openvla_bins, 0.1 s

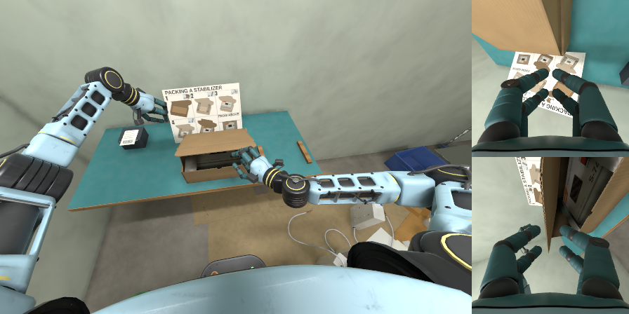R 12 5 554, -65 -38 66, 5 84 54, 28, tips 19 -22 131, 19 22 131, -19 22 131, -19 -22 131. L -300 -170 650, 31 19 93, -94 21 27, 4, tips 18 10 131, 19 -10 131, -19 -10 131, -19 11 131. Base. Head -9 53. Camera 724, 0 -60 -80

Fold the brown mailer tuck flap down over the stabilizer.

121 123 135 127 128 128 63 128 128 128 128 128 128 128 128 128 128 128 128 128 128 128 128 128 128 11 128 128 128 128 128 128 128 128 128 128 128 128 128 128 128 128 128
